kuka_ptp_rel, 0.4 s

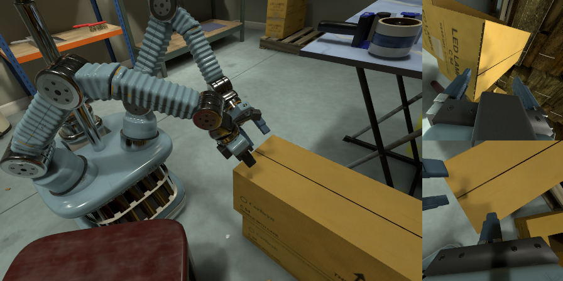R joints -49 55 -16 71 6 40 146, 574 225 501, 30 38 -88, 91 -40 14, 0. L joints 38 8 10 134 127 25 -72, 517 348 484, 84 -14 -53, 53 3 84, 94. Torso joints 112. Camera 835 -176 983, -55 53 -64, 73 67 -7

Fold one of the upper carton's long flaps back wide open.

R: PTP_REL {A1 -0.69, A2 8.78, A3 -2.04, A4 -11.92, A5 -0.95, A6 6.15, A7 3.27}
L: PTP_REL {A1 -2.70, A2 1.02, A3 -1.05, A4 -0.89, A5 5.60, A6 -2.39, A7 -8.99}
